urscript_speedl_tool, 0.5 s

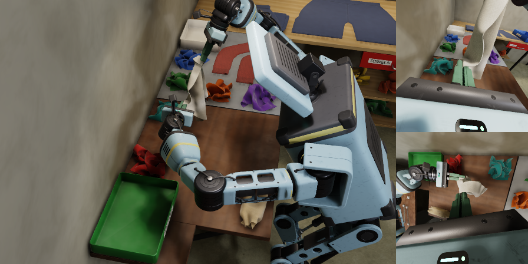R 46 989 1517, -37 90 -24, -15 19 97, 2. L -25 1175 1470, 19 24 95, 97 6 -21, 2. Base. Camera 1387, 2 67 75, 100 -3 0

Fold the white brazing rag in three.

speedl(in_tool([-0.016, 0.014, 0.019, -0.06, -0.06, -0.52]), a=5) # right
rq_move(255) # right
speedl(in_tool([0.017, 0.021, -0.073, 0.11, -0.47, 0.08]), a=5) # left
rq_move(255) # left
set_base([0.000, 0.000, 0.000])
